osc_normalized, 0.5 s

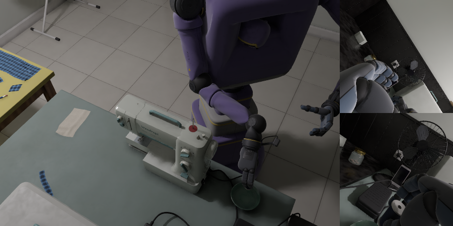R 599 -182 881, 38 -10 -92, 69 -63 35, 20, tips 17 20 105, 26 56 106, 7 56 106. L 490 65 1014, -12 -98 17, -99 14 9, 83, tips 17 11 104, 26 -92 107, 7 -92 107. Camera 1028 -543 1897, -62 13 -78, 25 97 -4

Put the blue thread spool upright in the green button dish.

[-0.004, 0.002, -0.346, 0.000, 0.000, 0.000, 0.87, -0.004, -0.035, 0.012, 0.000, 0.025, 0.012, 0.000, 0.012, 0.005, 0.000, 0.000, 0.000, 0.000, 0.000, 0.000, -1.00, 0.000, 0.000, 0.000, 0.000, 0.000, 0.000, 0.000, 0.000, 0.000]
